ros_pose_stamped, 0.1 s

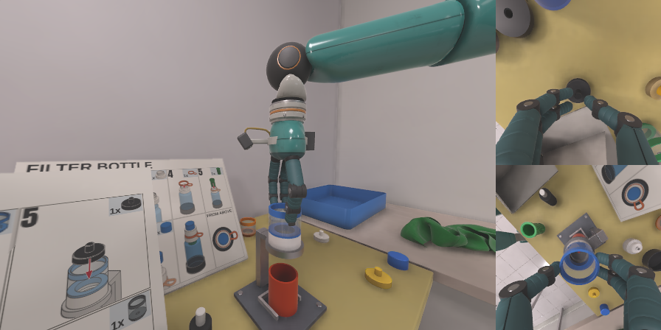R 467 -113 185, 0 1 -100, 100 -8 0, 46, tips 0 -32 144, 12 32 146, -12 32 146. L 196 491 50, 2 -3 -100, 100 0 2, 16, tips 0 17 146, 12 -16 146, -12 -16 146. Base. Camera 197 -12 281, 99 -13 -7, -13 -99 0
right_pose: {position: {x: 0.4673, y: -0.1133, z: 0.1855}, orientation: {x: -0.734, y: -0.679, z: -0.003, w: 0.002}}
right_gripper: {position: 0.0461}
right_thumb: {thumb_x: 0.0000, thumb_y: -0.0316, thumb_z: 0.1439}
right_index: {index_x: 0.0115, index_y: 0.0317, index_z: 0.1459}
right_middle: {middle_x: -0.0115, middle_y: 0.0316, middle_z: 0.1458}
left_pose: {position: {x: 0.1957, y: 0.4913, z: 0.0505}, orientation: {x: 0.707, y: 0.707, z: -0.004, w: 0.018}}
left_gripper: {position: 0.0159}
left_thumb: {thumb_x: 0.0000, thumb_y: 0.0172, thumb_z: 0.1456}
left_index: {index_x: 0.0115, index_y: -0.0159, index_z: 0.1462}
left_middle: {middle_x: -0.0115, middle_y: -0.0157, middle_z: 0.1465}
base: {forward: 0.0000, left: 0.0000, turn_left: 0.000}

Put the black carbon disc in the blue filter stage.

right_pose: {position: {x: 0.4672, y: -0.1142, z: 0.1874}, orientation: {x: -0.735, y: -0.678, z: -0.001, w: 0.004}}
right_gripper: {position: 0.0312}
right_thumb: {thumb_x: 0.0000, thumb_y: 0.0035, thumb_z: 0.1297}
right_index: {index_x: 0.0115, index_y: 0.0040, index_z: 0.1377}
right_middle: {middle_x: -0.0115, middle_y: 0.0038, middle_z: 0.1377}
left_pose: {position: {x: 0.1982, y: 0.4900, z: 0.0356}, orientation: {x: 0.707, y: 0.707, z: -0.004, w: 0.018}}
left_gripper: {position: 0.0161}
left_thumb: {thumb_x: 0.0000, thumb_y: 0.0174, thumb_z: 0.1450}
left_index: {index_x: 0.0115, index_y: -0.0162, index_z: 0.1463}
left_middle: {middle_x: -0.0115, middle_y: -0.0156, middle_z: 0.1464}
base: {forward: -0.0001, left: 0.0001, turn_left: 0.000}
